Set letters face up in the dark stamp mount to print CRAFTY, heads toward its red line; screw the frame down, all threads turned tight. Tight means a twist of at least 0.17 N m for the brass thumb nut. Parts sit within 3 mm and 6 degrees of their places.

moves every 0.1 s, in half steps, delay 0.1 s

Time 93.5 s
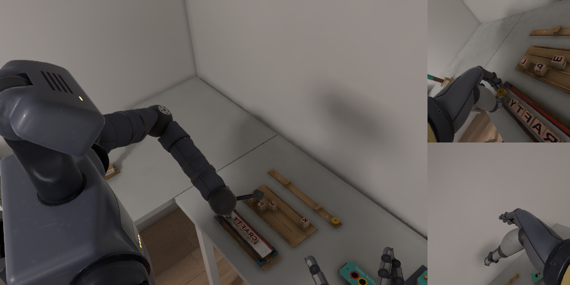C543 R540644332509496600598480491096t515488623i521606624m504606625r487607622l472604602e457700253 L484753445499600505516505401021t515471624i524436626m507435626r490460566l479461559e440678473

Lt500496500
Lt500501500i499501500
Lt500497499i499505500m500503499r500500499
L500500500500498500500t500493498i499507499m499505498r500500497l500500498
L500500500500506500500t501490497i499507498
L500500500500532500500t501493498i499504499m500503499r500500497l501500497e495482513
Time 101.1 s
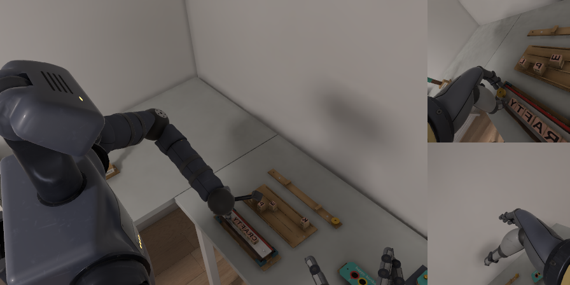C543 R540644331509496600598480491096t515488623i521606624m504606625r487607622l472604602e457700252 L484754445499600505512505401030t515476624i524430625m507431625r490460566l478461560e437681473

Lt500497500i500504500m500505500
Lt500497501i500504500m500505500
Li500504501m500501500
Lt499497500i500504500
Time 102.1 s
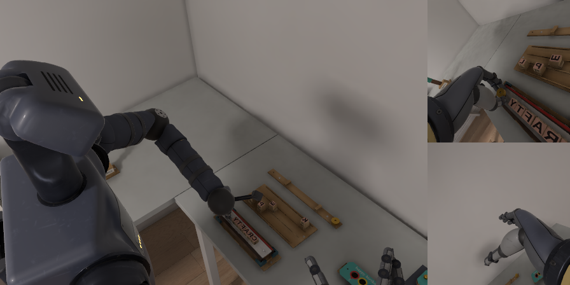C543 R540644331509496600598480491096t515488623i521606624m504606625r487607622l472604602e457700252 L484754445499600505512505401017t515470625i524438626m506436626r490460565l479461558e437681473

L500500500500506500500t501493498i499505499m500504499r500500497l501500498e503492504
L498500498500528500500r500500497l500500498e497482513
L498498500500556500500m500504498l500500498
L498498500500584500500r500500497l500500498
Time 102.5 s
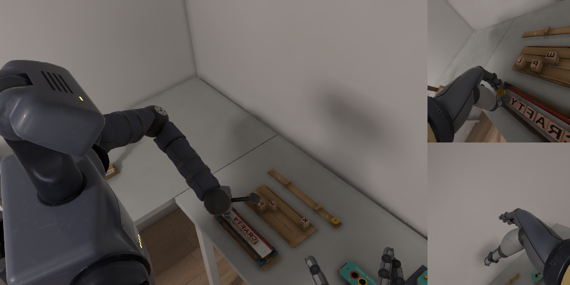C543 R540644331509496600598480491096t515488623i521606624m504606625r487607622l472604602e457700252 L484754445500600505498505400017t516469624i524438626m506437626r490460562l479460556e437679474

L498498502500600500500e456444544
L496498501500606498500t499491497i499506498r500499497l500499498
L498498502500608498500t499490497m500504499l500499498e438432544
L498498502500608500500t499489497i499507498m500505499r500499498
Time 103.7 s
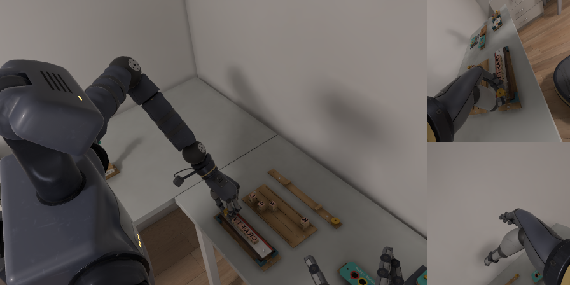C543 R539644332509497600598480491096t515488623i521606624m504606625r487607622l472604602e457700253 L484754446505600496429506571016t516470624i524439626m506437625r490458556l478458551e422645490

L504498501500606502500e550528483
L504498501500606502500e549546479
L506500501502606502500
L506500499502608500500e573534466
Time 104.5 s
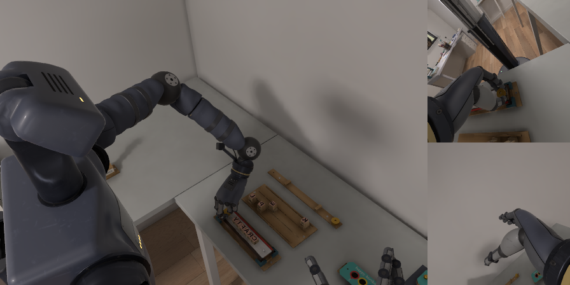C543 R540644332509496600598480491096t515488623i521606624m504606625r487607622l472604602e457700253 L484754446496600496572505569016t516470624i524439626m506437625r490458556l478458551e450654478

L503500495500604500500
L503500493502588500500
L503500493502566500500e519508482
L503500495500536500500
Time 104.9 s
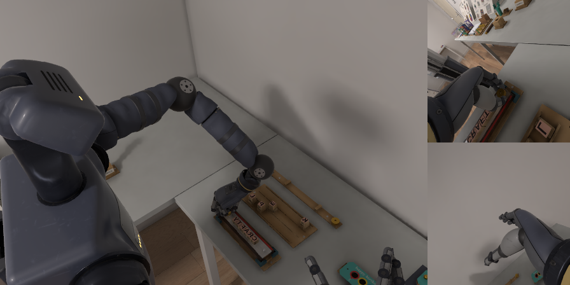C543 R540644331509496600598480491096t515488623i521606624m504606625r487607622l472604602e457700253 L484753446495600500600505505016t516470624i524439626m506437625r490458556l478458551e461654469

L501500496
L503498495500502498500t498489497i498506498r499499499
L501500496
hold
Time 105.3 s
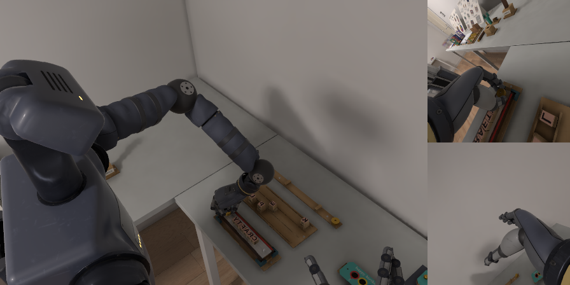C543 R539644332509497600598480491096t515488623i521606624m504606625r487607622l472604602e457700253 L484753445495600501600505495016t516469624i524439626m506437625r490457556l478458551e462655469

L501500496498498500500t499493498i499505498m500503499
L501498496498492500500t500498500i500502500m500501500
L502498498500480500500t500501500i500499500m500499500
L502500498500454500500t500502500i500498500m500498500
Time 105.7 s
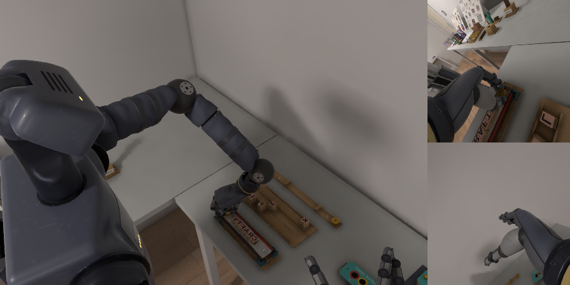C543 R540644332509496600598480491096t515488623i521606624m504606625r487607622l472604602e457700253 L484753445495600500600505499018t516470624i524437626m506436626r489457556l478458551e461656469

L500500500500428498500t500504500i500497500m500497500
L500500500500406498500t500505500i500496500m500496500r500500501
L500498502500392500500t500505500i499494499r501503503l500501501
L498492502498386500500r501502506l501502505
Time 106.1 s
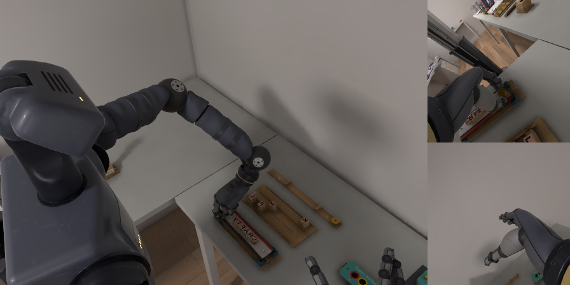C543 R540644331509496600598480491096t515488623i521606624m504606625r487607622l472604602e457700253 L485753445496600498585505553027t516474624i524433626m507432626r490457556l478458551e454657474

L497486505498386498500t499501500i500498500r500501504l501501504
L496488503500386498500r500500503l501501506e402484547
L496494501500386500500i500501500r500499504
L498498500500386500500l500501504
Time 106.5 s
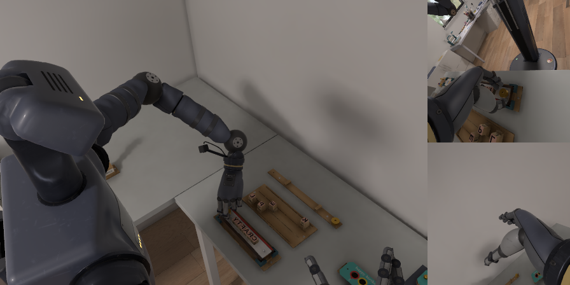C543 R539644332509496600598480491096t515488623i521606624m504606625r487607622l472604602e457700253 L485751446499600496516504599031t515476624i524430626m507431626r490459561l479460557e436656484

L498500500500390498500r500500502
L496500499500408498500r500501502
L496500499498426498500
L500500498500434498500
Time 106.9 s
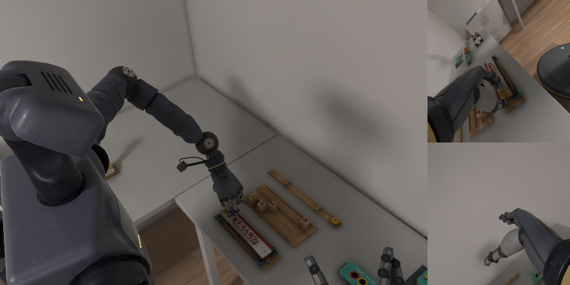C543 R539644332509496600598480491096t515488623i521606624m504606625r487607622l472604602e457700253 L484751446502600496451504587030t515476624i524430626m507431626r490459565l478461559e418653489

L500500498500446498500
L499498496500466498500
L499500496500478500500
L500498500500480500500
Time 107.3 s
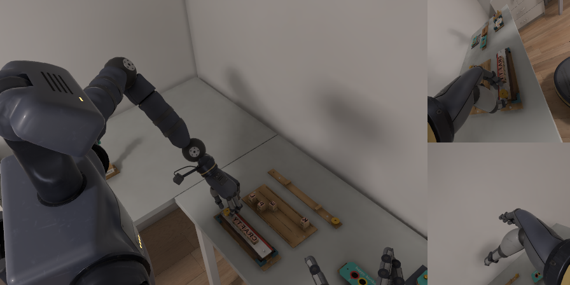C543 R540644331509496600598480491096t515488623i521606624m504606625r487607622l472604602e457700253 L484751446505600497421506561030t515476624i524430626m507431626r490460566l478461560e418646490

L500498502500480500500e514484499
L500500502500482500500
L496502499500482500500e498502500
L498500498500480500500e500500500
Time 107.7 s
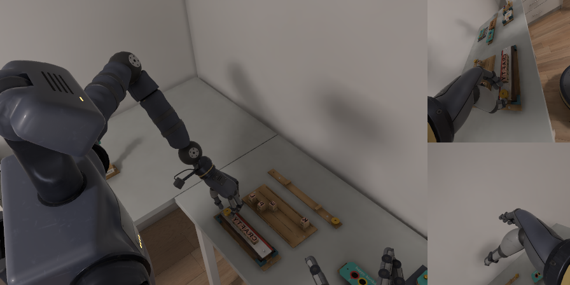C543 R540644331509496600598480491096t515488623i521606624m504606625r487607622l472604602e457700253 L484751446505600497413506549030t515476624i524430626m507431626r490460566l478461560e423642490

L500502500500480500500
L500500500500480500500e500502500
L500500500500480500500e498504500
L500500500500474500500e492508502
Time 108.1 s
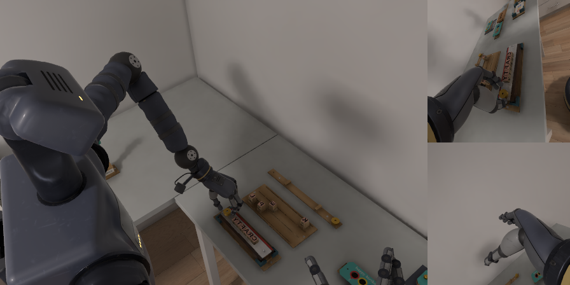C543 R540644331509496600598480491096t515488623i521606624m504606625r487607622l472604602e457700253 L484751446505600498406506535030t515476624i524430626m507431626r490460566l478461560e423642490

L502500498500442500500e478536501
L502500498500408500500e468572494
L496508499500390502500
L496514499500386500500
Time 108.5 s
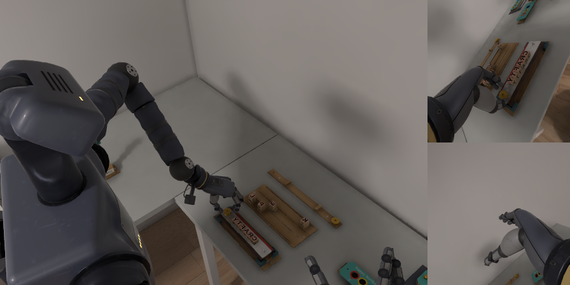C543 R539644332509496600598480491096t515488623i521606624m504606625r487607622l472604602e457700253 L484751445505600500401505485030t515476624i524430626m507431626r490460566l478461560e419650490

L501512496500386500500e562578466
L504506497500386500500e571572458
L504500497502386500500
L502498498502388500500e559564451
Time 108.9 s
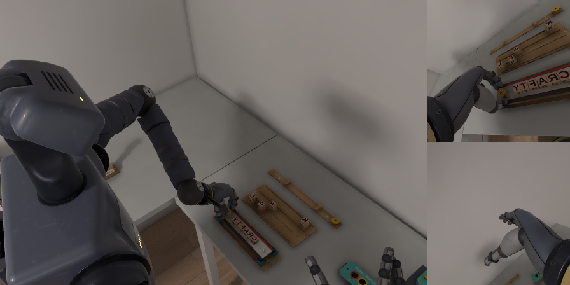C543 R540644331509497600598480491096t515488623i521606624m504606625r487607622l472604602e457700253 L484753445503600504445504417030t515476624i524430626m507431626r490460566l478461560e429666483

L502500498502398500500
L504500497502416500500e541534463
L504500497500448500500
L504500499500476500500
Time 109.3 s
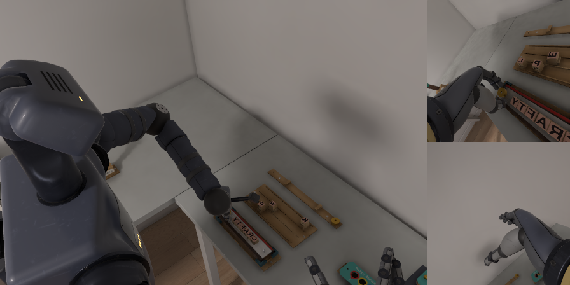C543 R540644331509497600598480491096t515488623i521606624m504606625r487607622l472604602e457700253 L484753445499600505510505401030t515476624i524430626m507431626r490460566l478461560e438677474

hold
hold
hold
hold
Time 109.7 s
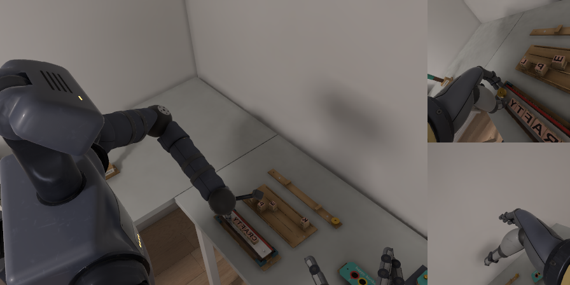C543 R539644331509496600598480491096t515488623i521606624m504606625r487607622l472604602e457700253 L484753445499600505516505401030t515476624i524430626m507431626r490460566l478461560e440678473

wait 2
Lt500495500i500505500m500506500
hold
Lt500495500i500506500m500506500
Lt500495500i500506500m500506500
Lt500496500i500501500m500501500
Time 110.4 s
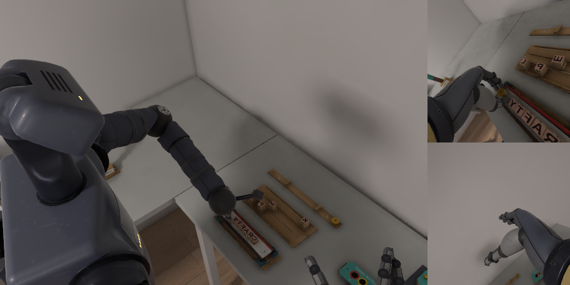C543 R540644332509496600598480491096t515488623i521606624m504606625r487607622l472604602e457700253 L484753445499600505516505401021t515471624i524435626m507436626r490460566l478461560e440678473

Lt500499499i500502499m500502499
Lt501495498i499504499m500504498r500500499l501500499
Lt501491497i499507498m499507497r500500497l501500497
L500500498500514500500t501489497
L500500498500540500500t501489497i499507498r500500497l501500497
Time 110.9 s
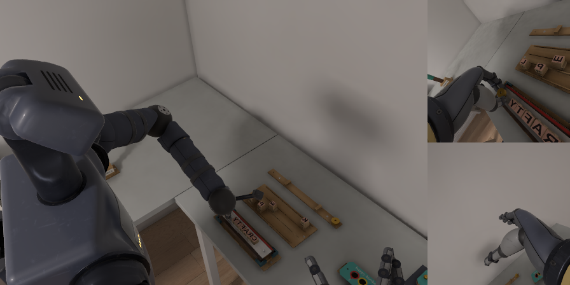C543 R540644332509496600598480491096t515488623i521606624m504606625r487607622l472604602e457700253 L484754445499600505516505401018t515470624i524436626m506438626r490460565l479461558e440678473

L498498500500568498500r500500497l501500497e483464528
L498498502500590498500
L498498502500604500500r500500497l500500498e456444544
L498498502500608500500t500490497l500500498
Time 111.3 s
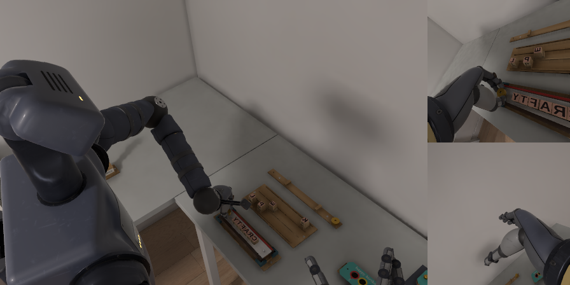C543 R540644331509496600598480491096t515488623i521606624m504606625r487607622l472604602e457700253 L484754445502600505470505405016t516469624i524437625m506438625r491460561l480461555e436672478

L498500502500608500500r499499497
L498500500500608500500e417452532
L498498502500608498500l500499499e412454527
L500498502500608498500e430462517
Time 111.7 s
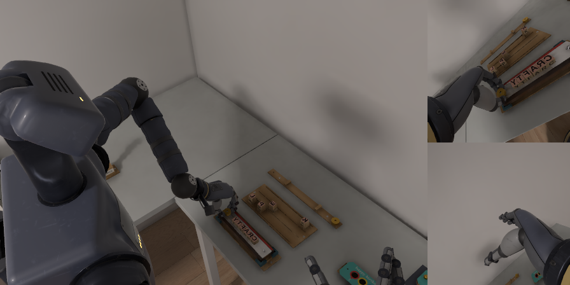C543 R540644332509496600598480491096t515488623i521606624m504606625r487607622l472604602e457700253 L484754445504600503411505455016t516469624i524437625m505438625r490459558l479461553e421660487

L503500504500608500500t499490497r500499499l500499499
L504500501498608500500
L504498501498608498500
L504498501498608500500r500499499l500499499
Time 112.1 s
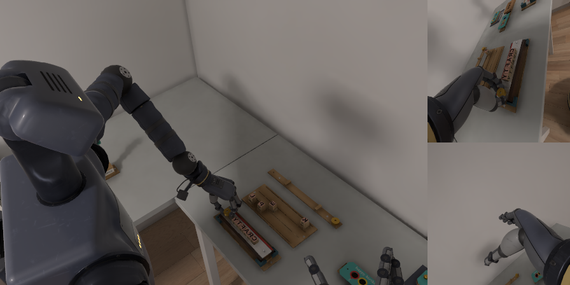C543 R539644332509496600598480491096t515488623i521606624m504606625r487607622l472604602e457700253 L484754445505600499406505534016t515469624i524437625m505438625r490459557l479460552e415650490

L506498501500608500500e583474487
L506498501500608500500e558506486
L504500499500608502500e549536481
L504500499500608502500e550548477
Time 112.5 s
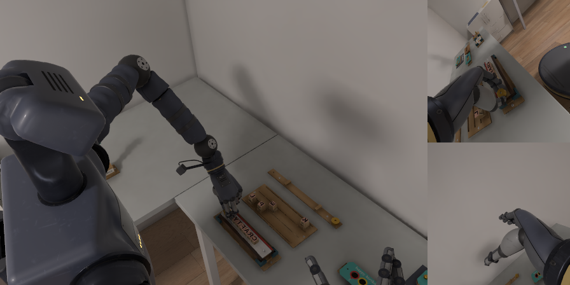C543 R540644332509496600598480491096t515488623i521606624m504606625r487607622l472604602e457700253 L484754446504600495459506591016t515470624i524438625m505439625r490458556l478459551e430645488

L504500499500608502500
L505500497502608502500
L505498495502608502500e581518456
L505498495500608500500
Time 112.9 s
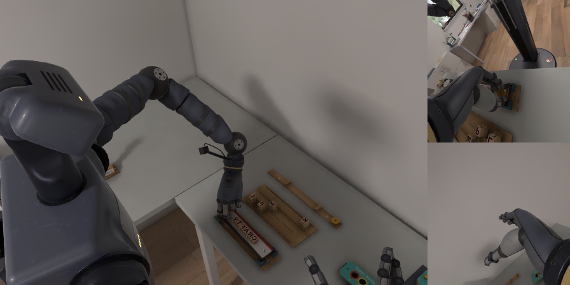C543 R539644332509497600598480491096t515488623i521606624m504606625r487607622l472604602e457700253 L484754446499600495538505592016t515469624i524438625m505439625r490458556l478459551e444652482

L503500493500606500500
L503500493500608500500e562508454
L503500493500598502500e540512465
L503500493500582502500
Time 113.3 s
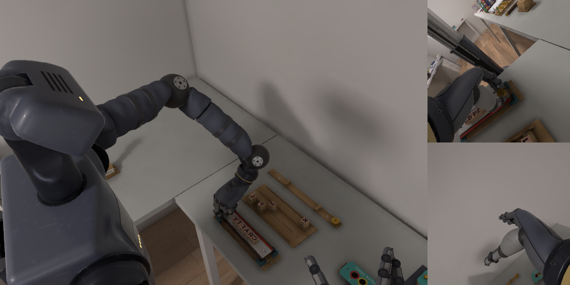C543 R540644332509497600598480491096t515488623i521606624m504606625r487607622l472604602e457700253 L484754446496600498593505537016t515469624i524438625m505439625r490458556l478459551e458654472

L501500494500556500500
hold
L501500496
L501500496500500500500
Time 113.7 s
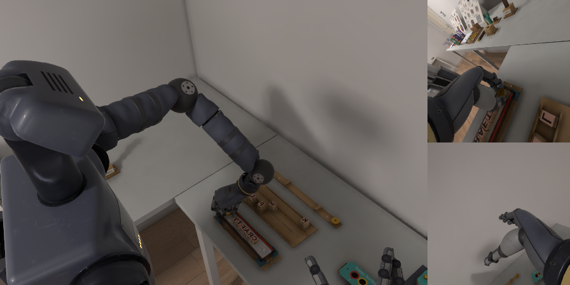C543 R540644331509496600598480491096t515488623i521606624m504606625r487607622l472604602e457700253 L484754445495600500600505496016t515469624i524437625m505439625r490458556l478459551e462654468

hold
L501498496500496500500t499495499i499503499m500503499
L500498498500490500500t499500500i500501500m500501500
L500498498500470498500t500502500i500499500m500499500
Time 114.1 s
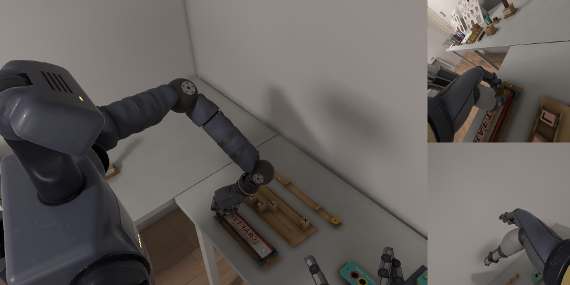C543 R540644332509496600598480491096t515488623i521606624m504606625r487607622l472604602e457700253 L484754445495600501600505496016t515469624i524437626m505438625r490458556l478459551e462654468

L500500500500444498500t500503500i500497500m500497500
L502500500500418500500t500504500i500496500m500496500
L500500502498400500500t500504500i500495500m500493500r500501502l500501501
L498496502498390498500r500503503l501503503
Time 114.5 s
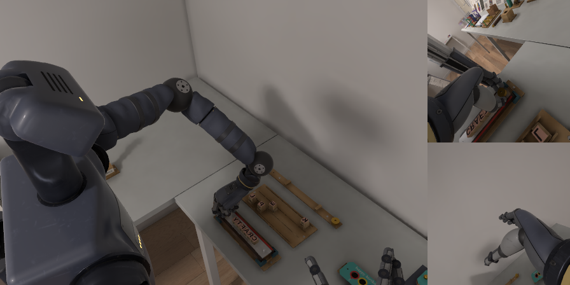C543 R540644331509496600598480491096t515488623i521606624m504606625r487607622l472604602e457700253 L485753445495600499594505534023t515472624i524434626m505435626r490458556l478459551e457656472

L497488505500388498500t500502500r500501506l501502505e415490553
L496486503500388500500i499500500m501499500r500501504
L498490500498386500500r500500503
L498498500498386498500r500500502l500500502
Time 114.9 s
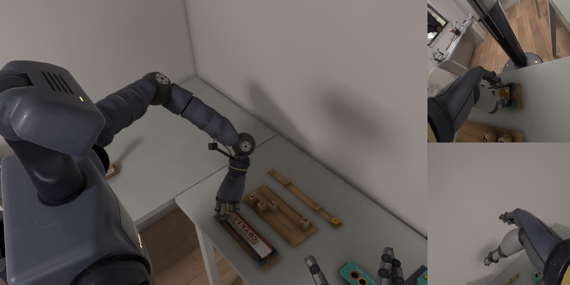C543 R540644332509496600598480491096t515488623i521606624m504606625r487607622l472604602e457700253 L485752446498600496540504592030t515475624i524430626m506430626r490460561l479461555e440655482

L496500501500386498500r500500502
L496500499500394498500r500500502l500500502
L496500499500406498500r500500502
L498498498500416498500r500500502l501500502
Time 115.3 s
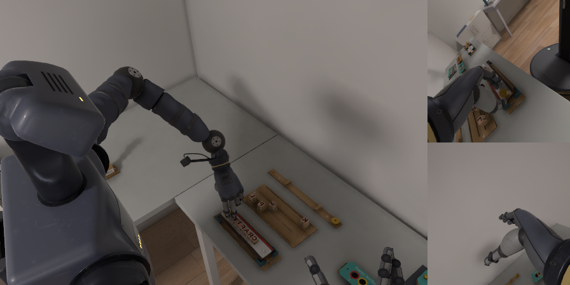C543 R539644332509496600598480491096t515488623i521606624m504606625r487607622l472604602e457700253 L484752446502600496460505591030t515476624i523430626m506430626r490460564l478461557e420653489

L500498498500436498500r500500502
L501498496498456498500
L502500498498468498500
L500500500500470500500e524474499
